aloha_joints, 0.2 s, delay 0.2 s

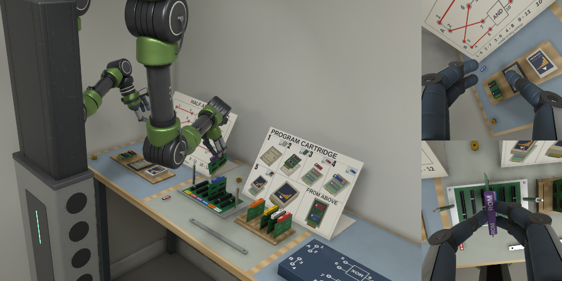R joints -18 1 97 31 -71 100, 523 -39 1005, 32 -5 -95, -3 -100 4, 5, tips 0 -12 143, 12 10 146, -12 10 146. L joints 24 -11 120 23 -105 20, 465 327 1074, 65 13 -75, -50 -67 -56, 37, tips 0 28 146, 12 -26 147, -12 -26 147. Torso joints 839. Base. Camera -629 -1091 1754, 66 63 -41, 70 -71 5
[0.424, -0.199, 2.095, 0.395, -1.841, 0.344, 0.29, 0.000, 0.028, 0.146, 0.012, -0.026, 0.147, -0.012, -0.026, 0.147, -0.319, 0.019, 1.700, 0.547, -1.245, 1.740, 0.04, 0.000, -0.012, 0.143, 0.012, 0.010, 0.146, -0.012, 0.010, 0.146, 0.839, 0.000, 0.000, 0.000]

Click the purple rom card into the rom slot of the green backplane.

[0.427, -0.204, 2.101, 0.396, -1.841, 0.341, 0.29, 0.000, 0.028, 0.145, 0.012, -0.026, 0.146, -0.012, -0.026, 0.146, -0.347, 0.275, 1.196, 0.560, -1.285, 1.822, 0.00, 0.000, 0.020, 0.123, 0.012, -0.015, 0.132, -0.012, -0.017, 0.131, 0.839, 0.000, 0.000, 0.000]
